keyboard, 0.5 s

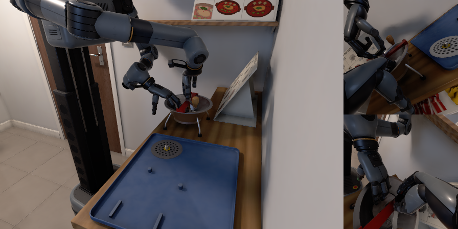R 64 315 818, -1 100 0, -1 0 100, 24, tips 17 25 124, 25 65 125, 6 67 125, -13 40 66. L -30 410 832, 16 98 -6, -95 17 27, 96, tips 17 13 122, 29 -106 123, 6 -107 125, -18 -107 121. Base. Camera 467, 0 45 89, 100 1 0

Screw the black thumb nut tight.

R> e9 x18 thumb 1 23 -7 index -2 -13 -4 middle 0 -14 -4 ring 0 0 -6 L> middle 0 1 -1
